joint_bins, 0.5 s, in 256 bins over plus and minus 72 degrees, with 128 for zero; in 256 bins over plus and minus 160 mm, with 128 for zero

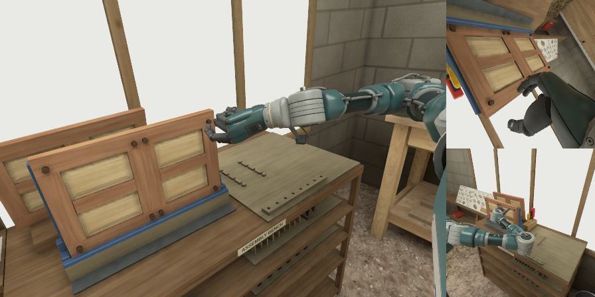R joints 59 77 -59 137 19 -47 -47, 548 -222 345, 95 -32 8, 31 81 -49, 57, tips 15 11 125, 24 83 126, 6 83 125, -10 41 65, -21 39 59. Torso joints 708. Base. Camera 174 297 567, 53 -73 -43, -83 -55 -8

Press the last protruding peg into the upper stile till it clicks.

129 128 128 130 129 126 128 158 128 128 128 128 128 128 128 128 128 128 128 129 128 128 128 128 128 128 128
